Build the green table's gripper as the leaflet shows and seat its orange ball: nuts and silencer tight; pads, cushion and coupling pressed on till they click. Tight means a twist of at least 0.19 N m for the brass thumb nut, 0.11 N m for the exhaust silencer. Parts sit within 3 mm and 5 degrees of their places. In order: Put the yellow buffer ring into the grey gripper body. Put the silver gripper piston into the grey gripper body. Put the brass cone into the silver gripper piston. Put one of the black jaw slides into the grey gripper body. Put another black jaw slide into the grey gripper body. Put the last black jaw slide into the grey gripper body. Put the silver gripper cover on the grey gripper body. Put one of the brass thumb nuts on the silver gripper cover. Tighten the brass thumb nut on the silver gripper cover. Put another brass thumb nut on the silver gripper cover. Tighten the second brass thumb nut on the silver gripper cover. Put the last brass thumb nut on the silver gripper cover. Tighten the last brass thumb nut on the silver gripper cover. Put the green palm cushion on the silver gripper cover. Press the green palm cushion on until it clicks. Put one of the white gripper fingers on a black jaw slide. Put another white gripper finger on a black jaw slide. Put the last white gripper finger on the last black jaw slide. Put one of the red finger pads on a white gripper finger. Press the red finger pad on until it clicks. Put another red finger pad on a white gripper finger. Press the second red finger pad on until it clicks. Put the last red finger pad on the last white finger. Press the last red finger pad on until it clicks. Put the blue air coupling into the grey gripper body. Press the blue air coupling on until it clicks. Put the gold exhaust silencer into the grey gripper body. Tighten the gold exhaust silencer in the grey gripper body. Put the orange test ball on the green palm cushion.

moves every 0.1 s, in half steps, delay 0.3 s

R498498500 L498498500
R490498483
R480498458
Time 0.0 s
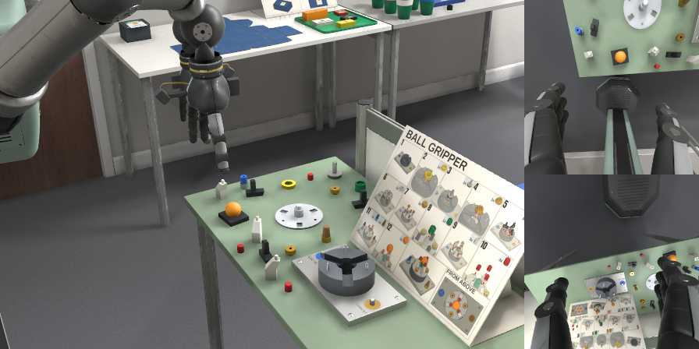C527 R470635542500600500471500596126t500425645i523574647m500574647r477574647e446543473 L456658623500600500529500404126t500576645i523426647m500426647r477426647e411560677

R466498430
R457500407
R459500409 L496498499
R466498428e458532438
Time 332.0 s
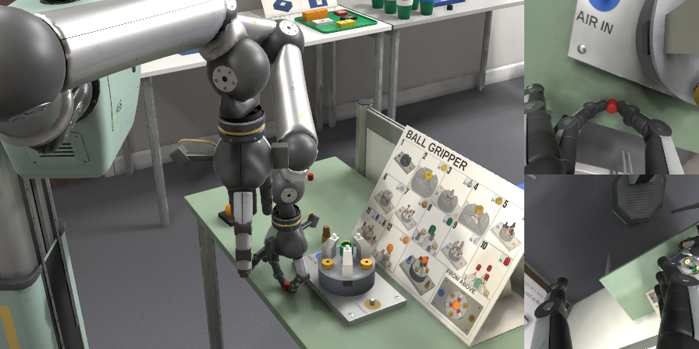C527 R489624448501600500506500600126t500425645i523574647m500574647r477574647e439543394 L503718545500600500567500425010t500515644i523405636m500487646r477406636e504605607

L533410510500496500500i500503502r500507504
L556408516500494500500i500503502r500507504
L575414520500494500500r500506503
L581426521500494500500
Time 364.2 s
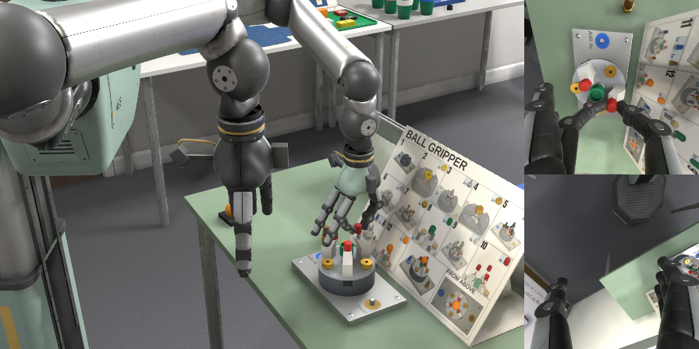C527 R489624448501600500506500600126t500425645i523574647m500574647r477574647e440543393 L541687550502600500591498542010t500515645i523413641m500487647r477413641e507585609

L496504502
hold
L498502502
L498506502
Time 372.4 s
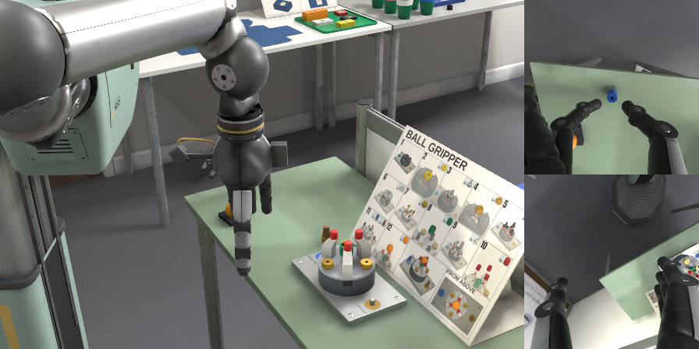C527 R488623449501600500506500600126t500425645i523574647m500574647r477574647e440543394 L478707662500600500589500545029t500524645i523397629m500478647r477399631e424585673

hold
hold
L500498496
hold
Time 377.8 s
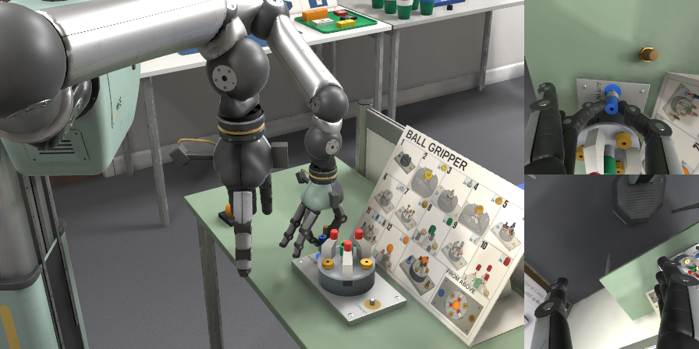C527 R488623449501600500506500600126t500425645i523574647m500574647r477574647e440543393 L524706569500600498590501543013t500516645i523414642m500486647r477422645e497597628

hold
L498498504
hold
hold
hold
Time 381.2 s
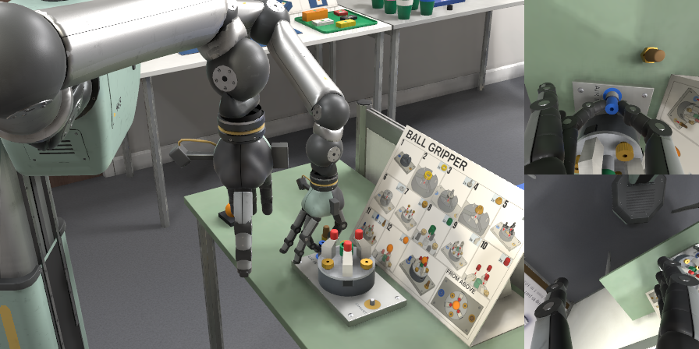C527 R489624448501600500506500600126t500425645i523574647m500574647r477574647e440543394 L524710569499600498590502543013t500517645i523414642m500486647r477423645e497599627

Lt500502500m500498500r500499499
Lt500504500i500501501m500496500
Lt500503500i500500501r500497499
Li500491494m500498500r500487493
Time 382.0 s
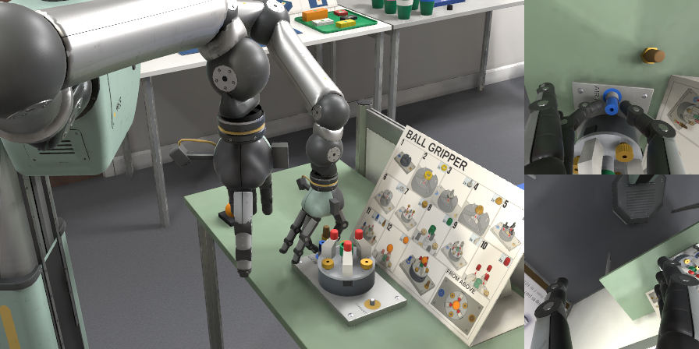C527 R489624448501600500506500600126t500425645i523574647m500574647r477574647e440543394 L524710569499600498590502543023t500521645i523413641m500480647r477416642e497600627

Lr500495496
L496498502i500497497
Li500497498
Lt500498500i500496496m500502500
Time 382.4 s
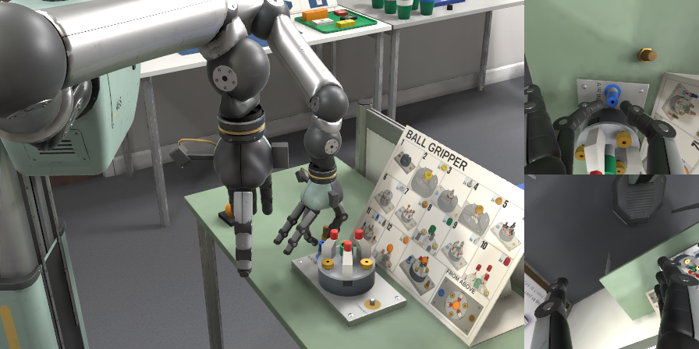C527 R488624449501600500506500600126t500425645i523574647m500574647r477574647e440543394 L524705569500600500590500543023t500521645i523400632m500480647r477400632e498597628

Lt500494500i500497497m500505500
Lm500506500
Lt500494500m500506500
Lt500494500m500506500
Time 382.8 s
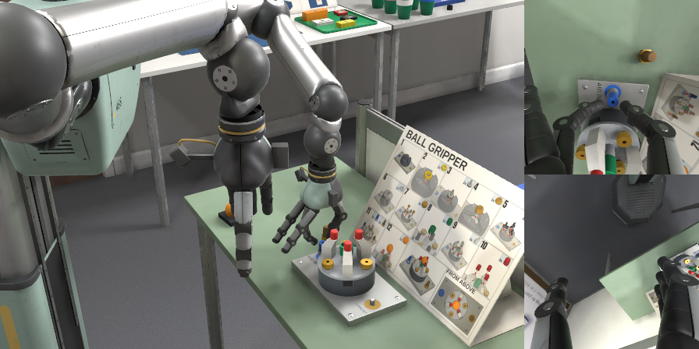C527 R489624449500600500506500600126t500425645i523574647m500574647r477574647e440543394 L524705569500600500590500543022t500521645i523399630m500481647r477398629e498597628

Lt500494500m500506500
Lt500494500m500506500
L498500500t500494500m500506500
L498506500t500498499m500502499
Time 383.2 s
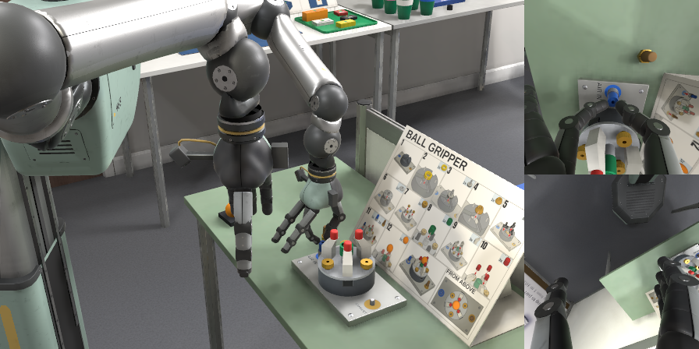C527 R489624448501600500506500600126t500425645i523574647m500574647r477574647e440543394 L524705569500600500590500543008t500514645i523398629m500488647r477398629e498597628

L498510500t500495498i500501501m500508497r500501501
L498514502t500494497i500505504m500510496r500504504
L498516502t500493497i500506505m500510496r500506505
Lt500492496i500506505m500509496
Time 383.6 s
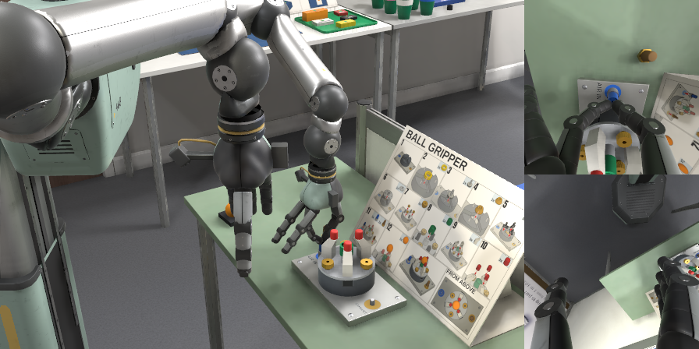C527 R488623448501600500506500600126t500425645i523574647m500574647r477574647e440543394 L524705569500600500590500543000t500509645i523398629m500493647r477398629e498597628

L498516502t500491497i500506505m500510496r500504503
L496516502t500491497i500507505m500511496r500502501
Lt500490496i500507505m500512495r500501501
Lt500489495i500507504m500513494r500501500
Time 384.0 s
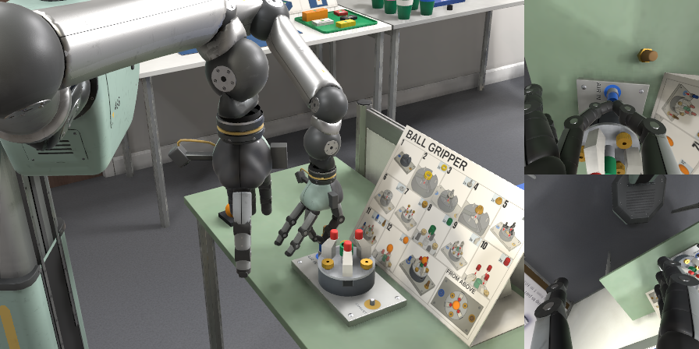C527 R488624448501600500506500600126t500425645i523574647m500574647r477574647e440543394 L524705569500600500590500543000t500509645i523404634m500496645r477406636e498597628

L494516503t500488495i500507504m500514494
Li500506503r500501500
Li500506503
L496516500i500506503
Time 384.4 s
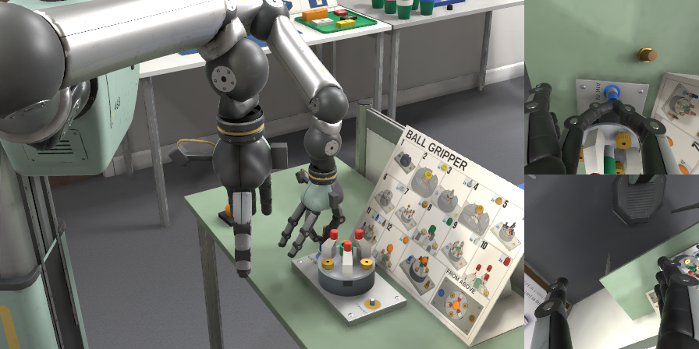C527 R488624448501600500506500600126t500425645i523574647m500574647r477574647e440543394 L524706569501600500590500543000t500509645i523412640m500496644r477411640e498598628

L496520500i500505502
L496522500r500496497
Li500502501
L496524500
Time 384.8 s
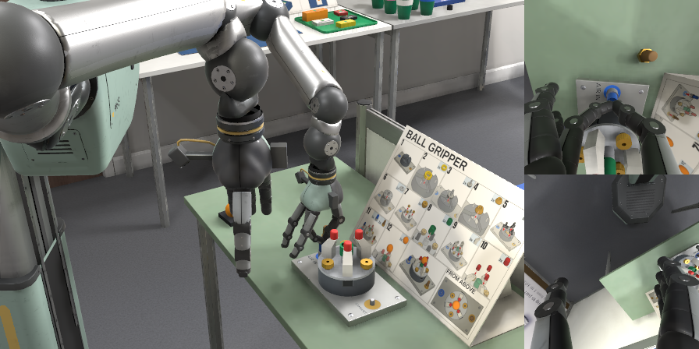C527 R488623448501600500506500600126t500425645i523574647m500574647r477574647e440543394 L524706569500600500590500543000t500509644i523420644m500496645r477416643e498598628

hold
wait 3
L496480504500498502500t500491496i500499499m500513495r500494496
L495460513500494502500t500499498i500490495m500503498r500493495
L503462542498484500500t500509500i500486492m500489501r500487491
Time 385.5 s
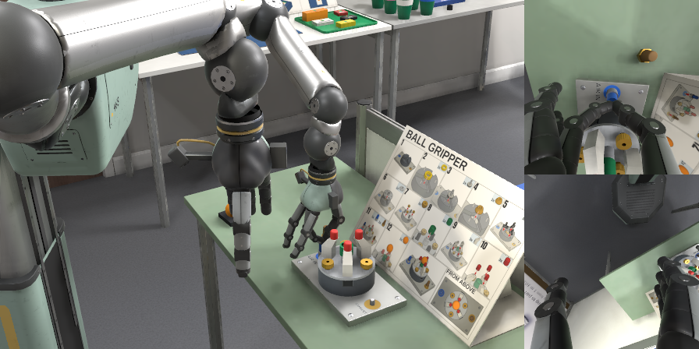C527 R488624448501600500506500600126t500425645i523574647m500574647r477574647e440543394 L524706569501600500590499543000t500508644i523422645m500496644r477416643e498598627

L506478574498474500500t500514500i500482489m500483501r500481486
L510494589500470500500i500487491
L513512585500472502500i500490493r500490492
L510528557500480502500i500493495
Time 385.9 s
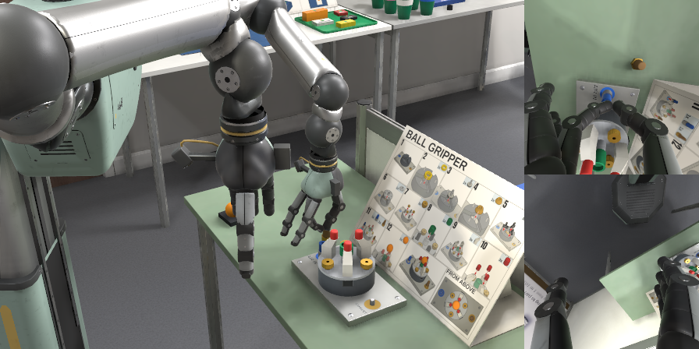C527 R489624448500600500506500600126t500425645i523574647m500574647r477574647e440543394 L525700575500600500586500551004t500512644i523412639m500491645r477410640e496595632

L505534530500490500500
L501522510
hold
Li500498498
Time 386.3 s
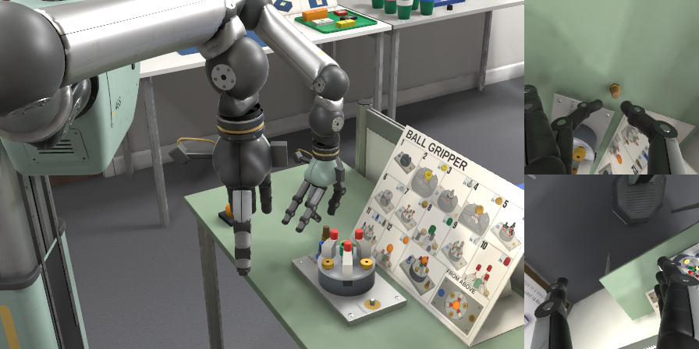C527 R488623449501600500506500600126t500425645i523574647m500574647r477574647e440543394 L527704590499600499575501566026t500523645i523398630m500479646r477398630e489595641

hold
L498502500
L500516498500498498500
L500528498502498498500e509510487
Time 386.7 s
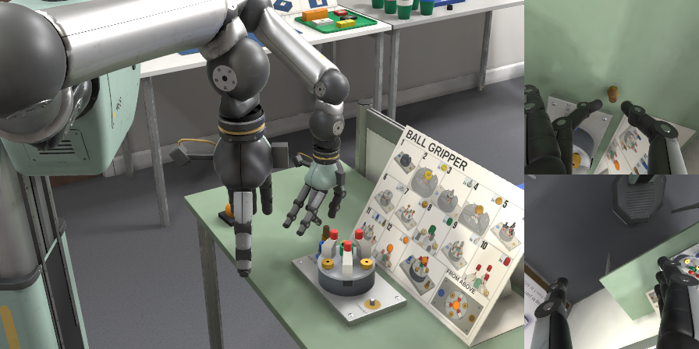C527 R488623449501600500506500600126t500425645i523574647m500574647r477574647e440543394 L527705591499600499575501566026t500523645i523399631m500479646r477397629e488596642

L500532498
L500526498
L496516502
hold
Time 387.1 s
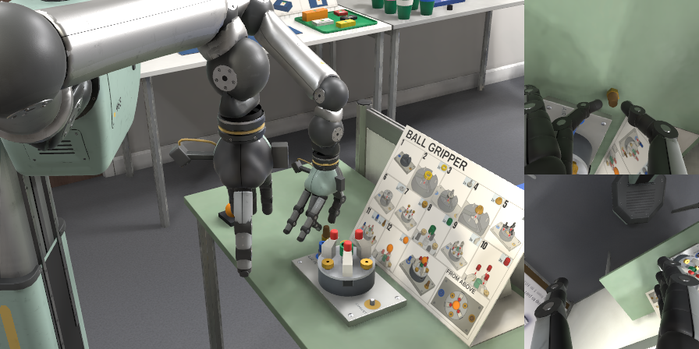C527 R489624449500600500506500600126t500425645i523574647m500574647r477574647e440543394 L528710591500600500575500566026t500523645i523399631m500479646r477397629e489598640

L498500500
hold
hold
hold
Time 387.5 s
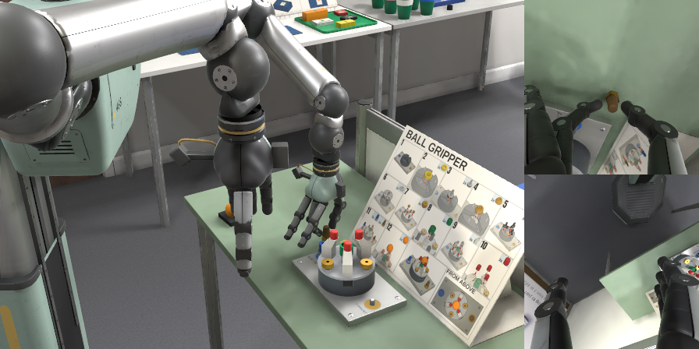C527 R488623449501600500506500600126t500425645i523574647m500574647r477574647e440543394 L528713591500600500575500566026t500523645i523399631m500479646r477397629e489599639

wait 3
Lt500497500i500498498m500503500
Lt500496500m500504500
Lt500496500m500504500
Lt500496500m500504500
Lt500496500m500504500
Lt500496500m500504500
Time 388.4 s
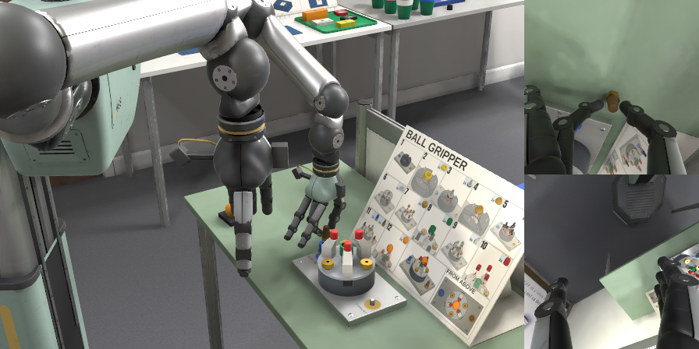C527 R489623449501600500506500600126t500425645i523574647m500574647r477574647e440543394 L528713591500600500575500566021t500520645i523400631m500482646r477397629e489599639

Lt500496500m500504500
Lt500501500m500505500
Lt500498499i500498498m500504498r500501500
Lt500494498i500501501m500508497r500503503
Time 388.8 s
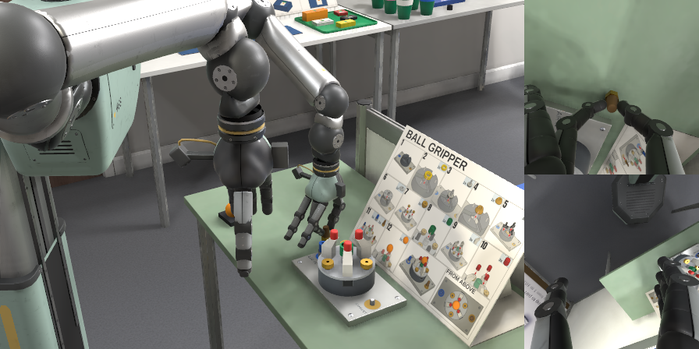C527 R489623449501600500506500600126t500425645i523574647m500574647r477574647e440543394 L528713591500600500575500566014t500517645i523400631m500486646r477397629e489599639

Lt500492497i500505504m500509496r500506505
Li500507505r500506505
L498498498t500492497i500507505m500510496r500508506
Li500507505r500506504
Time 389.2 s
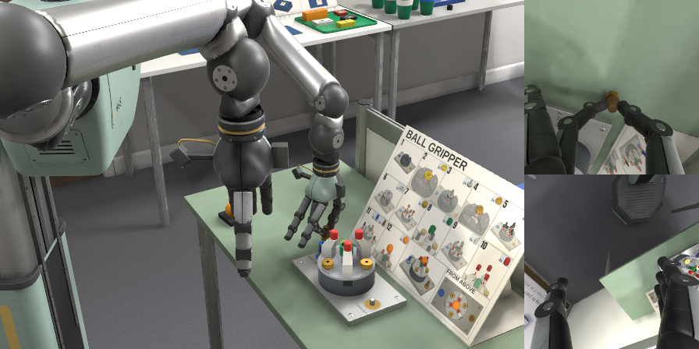C527 R489624449501600500506500600126t500425645i523574647m500574647r477574647e440543394 L528713591500600500575500567012t500517645i523401632m500487646r477399630e489599639

Li500507504r500503502
Li500507504
Li500506503
L498482500i500507503
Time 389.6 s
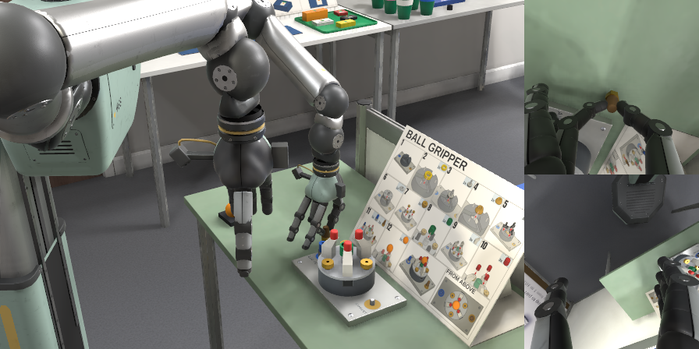C527 R489624449501600500506500600126t500425645i523574647m500574647r477574647e440543394 L528713590500600500575500566011t500516644i523410639m500487646r477412641e490599639

L498454500
L502424496500496498500i500505503r500498498
L503400488500490500500
L508394461500486500500
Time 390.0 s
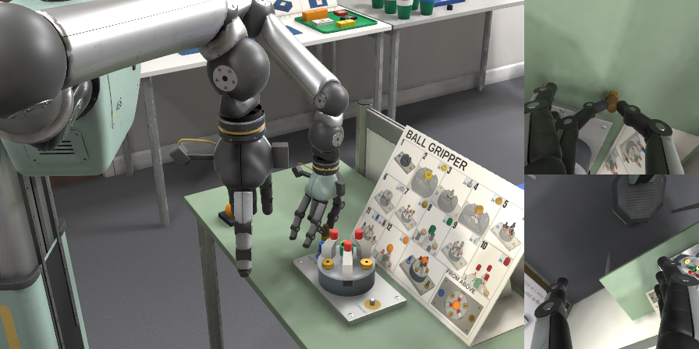C527 R489624449500600500506500600126t500425645i523574647m500574647r477574647e440543394 L528710590500600500575500567011t500516644i523418643m500487646r477414642e489599639

L518408428500484500500e541450455
L525428401500482502500e560446423
L528446388502480502500e562446403
L529454382502476500500e559450393
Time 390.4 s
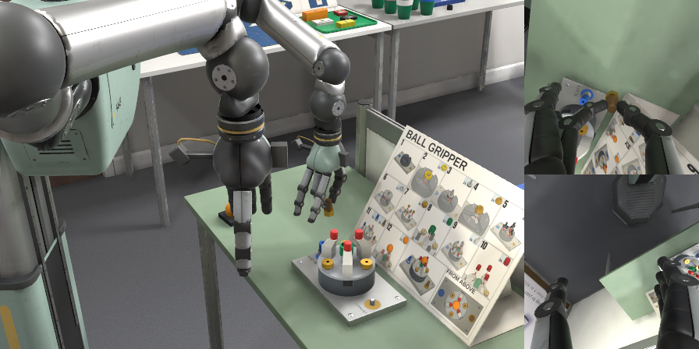C527 R488623449501600500506500600126t500425645i523574647m500574647r477574647e440543394 L529689584501600500569500572011t500516644i523422645m500487646r477416643e489591642

L528456384500476500500e546446390
L528454386500476500500e536450389
L528452386500476500500e528460384
L528468386500476500500e519472383
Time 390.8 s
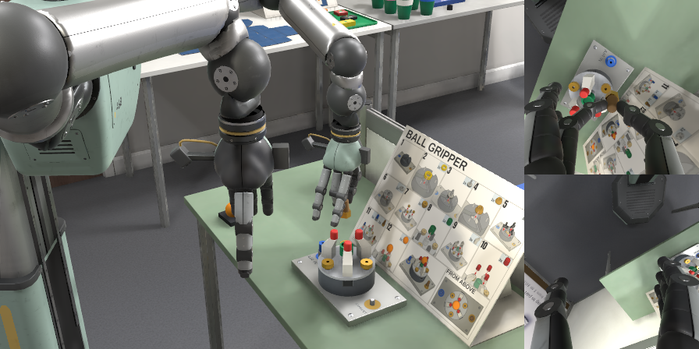C527 R489624448500600500506500600126t500425645i523574647m500574647r477574647e440543394 L536678559500600500556500583011t500516644i523422645m500487646r477416643e502579622

L528496388500478498500e513502382
L522538411500480498500e509536402
L511586453498480498500e503566437
L503614488498484498500e502582466
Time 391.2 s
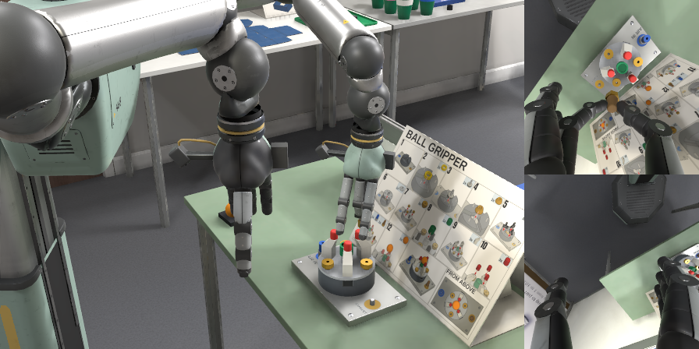C527 R488624448501600500506500600126t500425645i523574647m500574647r477574647e440543394 L542670534500600501540499592011t500516644i523422645m500487646r477416643e509569597

L498618502498488498500e498592478
L499598506500492498500e493574477
L496574504
L498544502
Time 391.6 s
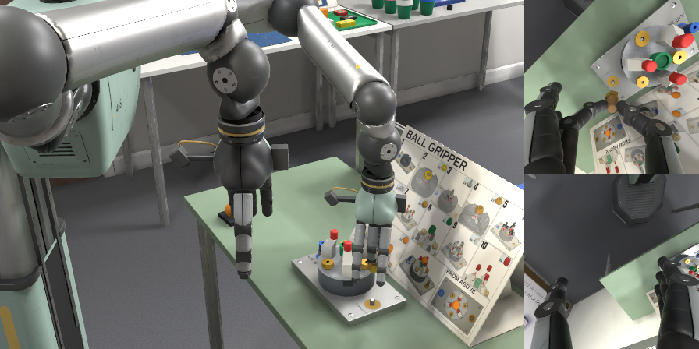C527 R489623448501600500506500600126t500425645i523574647m500574647r477574647e440543394 L545689524500600500528500596011t500516644i523422645m500487646r477416643e510582581

L496518502
hold
hold
hold
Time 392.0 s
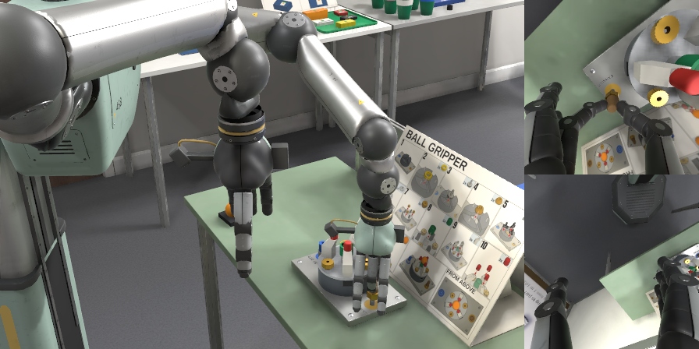C527 R489624448501600500506500600126t500425645i523574647m500574647r477574647e440543393 L545704524500600501525499597011t500516644i523422645m500487646r477416643e508594577

hold
L496498502
L496498504
hold
hold
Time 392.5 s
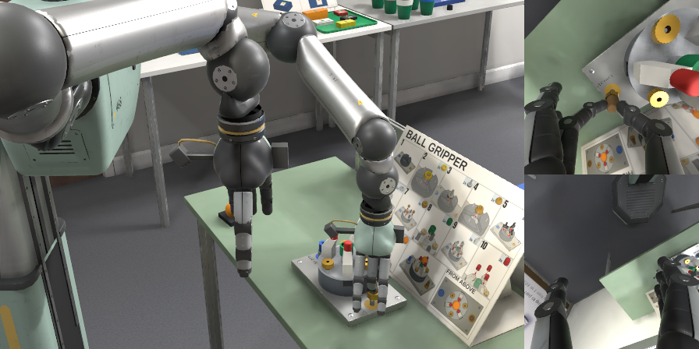C527 R489624448501600500506500600126t500425645i523574647m500574647r477574647e440543394 L545704524501600500525499597011t500516644i523422645m500487646r477416643e508594577

hold
hold
L498500502500500502500
L498502502
L498506502
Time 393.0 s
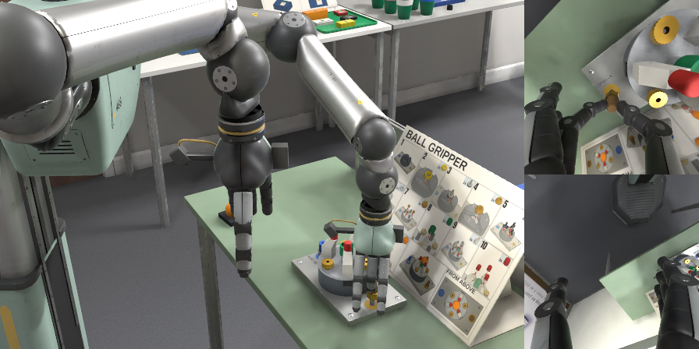C527 R489624448501600500506500600126t500425645i523574647m500574647r477574647e440543394 L545704524501600500525499597011t500516644i523422645m500487646r477416643e508594577

L498506502
L496504502
L498502502
L498502502
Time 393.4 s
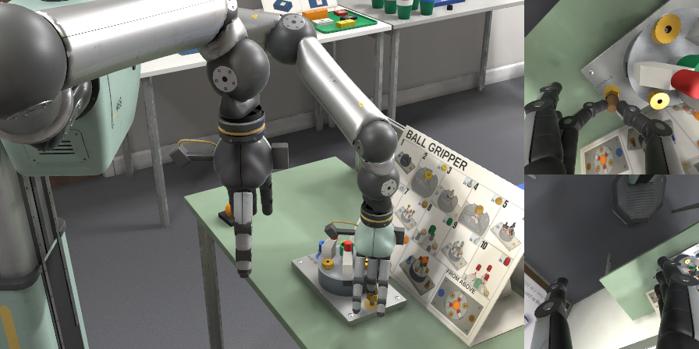C527 R489624448501600500506500600126t500425645i523574647m500574647r477574647e440543394 L545705524499600501525499597011t500516644i523422645m500487646r477416643e508595576

L498502502
L498506502
L498508502
L498506502
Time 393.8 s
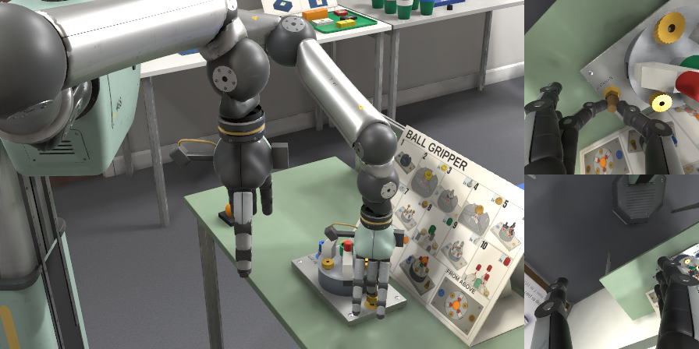C527 R489624448501600500506500600126t500425645i523574647m500574647r477574647e440543394 L545706524500600501525500597011t500516644i523422645m500487646r477416643e508596576

L498504502
L498504502
L498498502
hold
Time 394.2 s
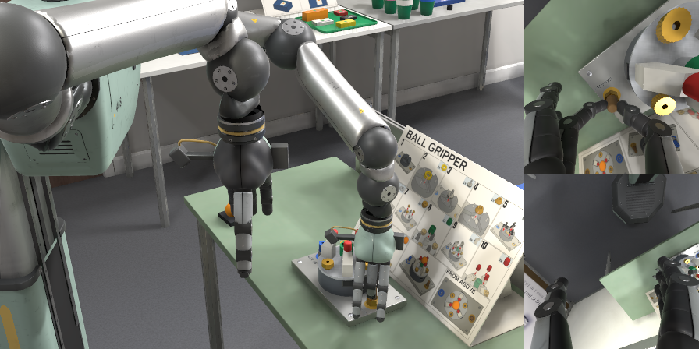C527 R489624448501600500506500600126t500425645i523574647m500574647r477574647e440543394 L545708524499600501525499597011t500516644i523422645m500487646r477416643e508597576

hold
hold
hold
hold
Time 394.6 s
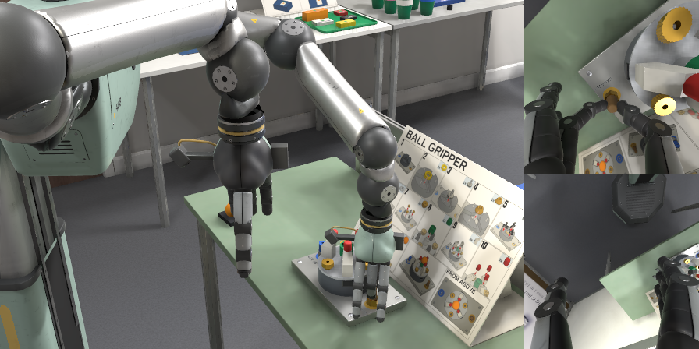C527 R489624448501600500506500600126t500425645i523574647m500574647r477574647e440543394 L545708524500600501525500597011t500516644i523422645m500487646r477416643e508597576

L498498502500544500500
L498498502500590502500t500490496i500499499m500515493
L498498502500604502500t500489496i500500499m500516493
L498498502498606500500e503486488
L498498502498606500500m500516493e501496494
L498498500498600500500e500502496
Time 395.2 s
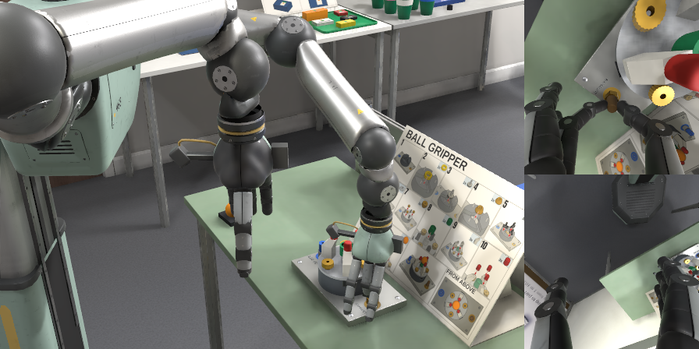C527 R489624448501600500506500600126t500425645i523574647m500574647r477574647e440543394 L545708524499600501556500583011t500516644i523422645m500487646r477416643e508595574

L498498500500562500500
L498498500500520500500
hold
hold
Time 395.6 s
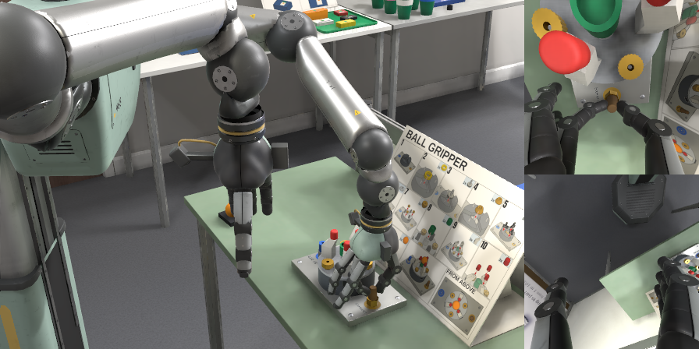C527 R489624448501600500506500600126t500425645i523574647m500574647r477574647e440543394 L545708525500600501598500519010t500515644i523422645m500488646r477416643e508592573

Lt500492497m500512495r500496497
Lt500497499m500504499r500498499
Lt500501500m500499500r500499500
hold
Lt500501500
Lt500501500m500500499
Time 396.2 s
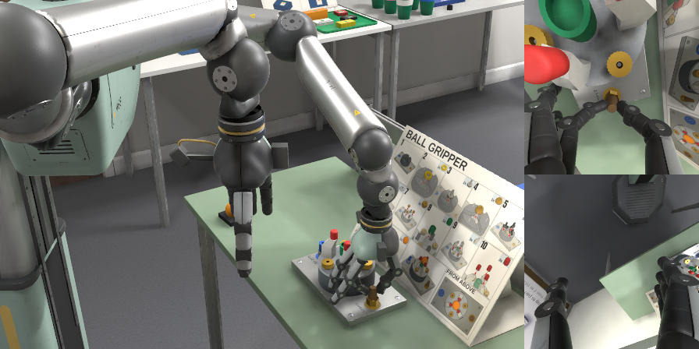C527 R489624448501600500506500600126t500425645i523574647m500574647r477574647e440543394 L545708525500600501599500510011t500516645i523422645m500487646r477417644e508592573

Lt500502500i500496498m500497500r500497498
Lt500502500
Lm500498500r500498499
Li500488494m500499500r500491494
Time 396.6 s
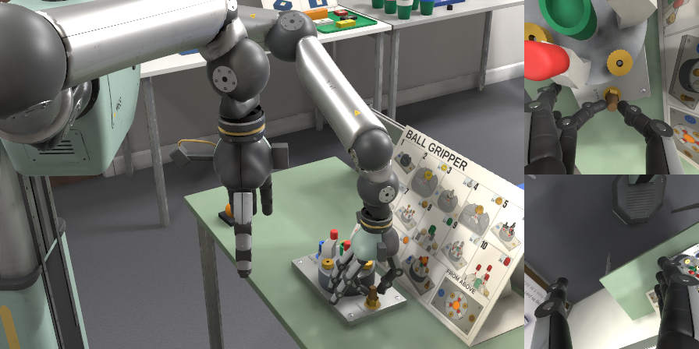C527 R489624448501600500506500600126t500425645i523574647m500574647r477574647e440543394 L545708524500600501599500510014t500517645i523422644m500485646r477416643e508592573

L498498502502502502500i500485491r500490493
L500498502513502507500i500487492r500490492
L502496498521492510500i500489492m500499500r500492494e474536414
L499494494518454502500r500493494
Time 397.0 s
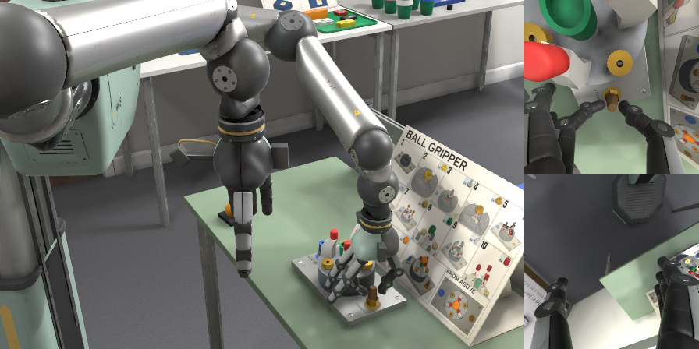C527 R489624448501600500506500600126t500425645i523574647m500574647r477574647e440543394 L545708524499600501599500510018t500519645i523412640m500483646r477409639e508592573

L494496499511416493500i500496496r500493494
L497498506507398487500i500498498r500496497
L497500508507396487500i500498498r500496496
L496498504507396487500i500497498
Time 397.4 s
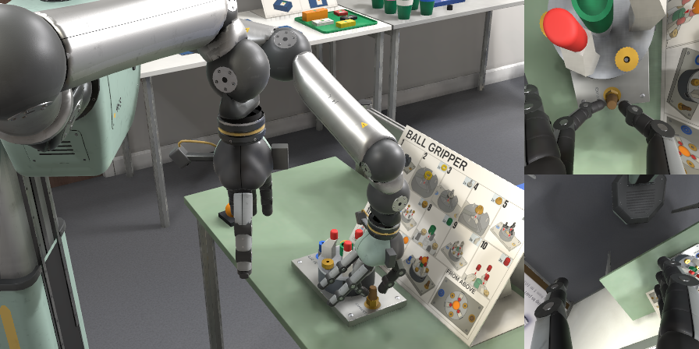C527 R489624448500600500506500600126t500425645i523574647m500574647r477574647e440543394 L545707523494599512594501533019t500519645i523399631m500482646r477402633e505597561

L498498500506396485500i500496496r500498498
L498498500506396485500i500498498e495510494
L496498502507396487500e497500492
L496498502507396487500e497498490
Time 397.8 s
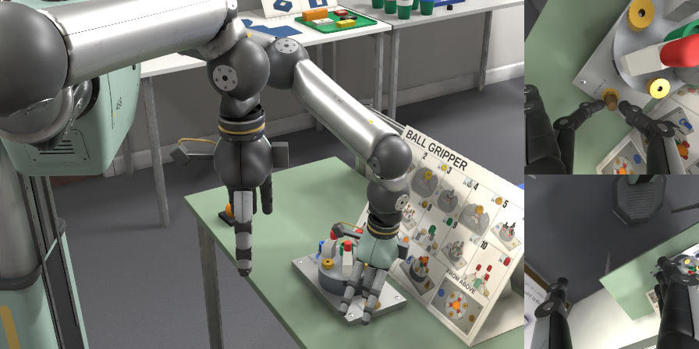C527 R489624449500600500506500600126t500425645i523574647m500574647r477574647e440542394 L545707524494599512541491591019t500519645i523399631m500482646r477398630e504602562

L496498504506396485500
L498496502506396485500e497502494
L496498502507396487500e495498489
L496498500506396485500e497498490
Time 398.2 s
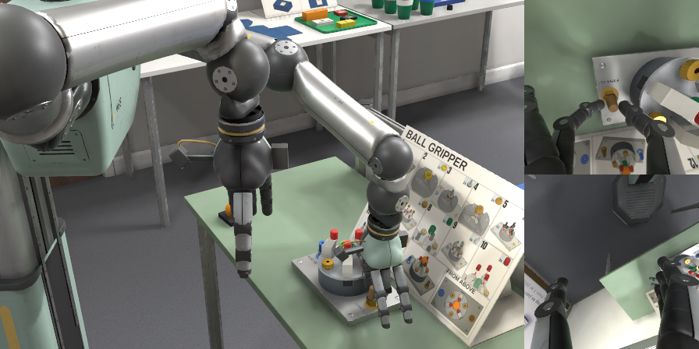C527 R488624448501600500506500600126t500425645i523574647m500574647r477574647e440543394 L545708524494599513463486592019t500519645i523397629m500482646r477397629e503603562

L496498502506394485500
L498498502504396485500
L496498504505404487500
L496498504503440494500
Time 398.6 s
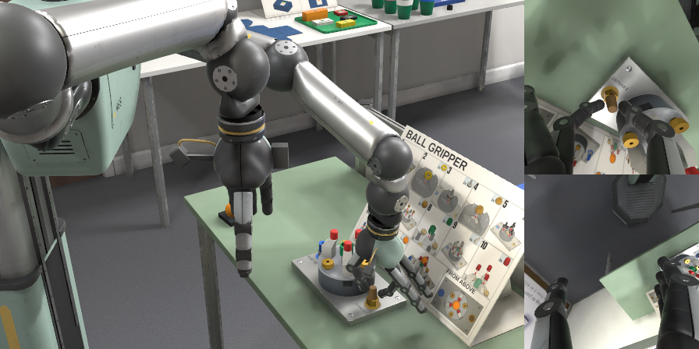C527 R489624448501600500506500600126t500425645i523574647m500574647r477574647e440543394 L545708524495599513407490536019t500519645i523397629m500482646r477397629e503603562

L496498502502478498500
hold
hold
L496498504t500499500m500501500
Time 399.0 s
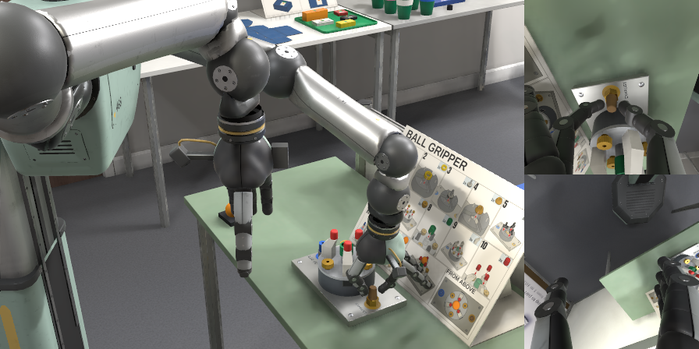C527 R489624448500600500506500600126t500425645i523574647m500574647r477574647e440543394 L545708524494599513402497480019t500519645i523397629m500482646r477397629e503606562

L497498506t500495500m500504500
hold
Lt500495500m500504500
Lt500500501m500504500
